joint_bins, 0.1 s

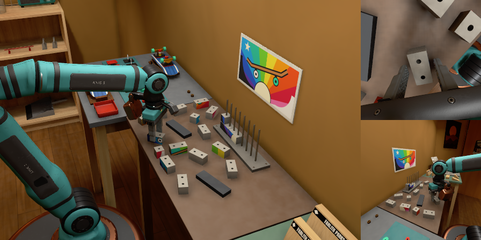R joints 7 -26 129 0 77 -132, 380 -36 29, 0 0 -100, -81 -58 0, 46. Camera -141 -1042 801, 45 72 -53, 85 -53 0

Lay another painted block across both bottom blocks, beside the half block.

128 128 128 128 128 128 1
